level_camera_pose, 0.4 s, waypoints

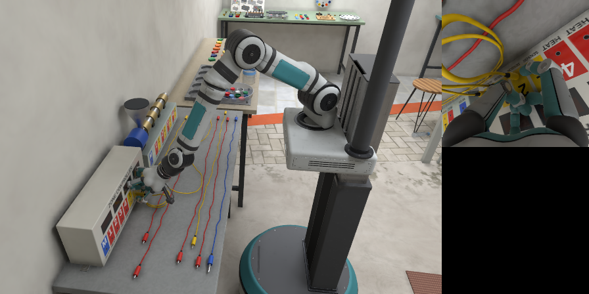R -301 821 914, -68 73 12, -72 -69 10, 38, tips 0 28 100, 24 -7 143, 16 21 107, -16 21 108, -24 -7 142. Base. Camera 872, 0 56 83, 100 0 0
R425705479432573512428431510038t500500500i500500500m500500500r500500500l500500500 B500500500

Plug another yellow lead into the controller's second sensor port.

R427706478432572510428431510038t500500501i501500500m500500501l506495502
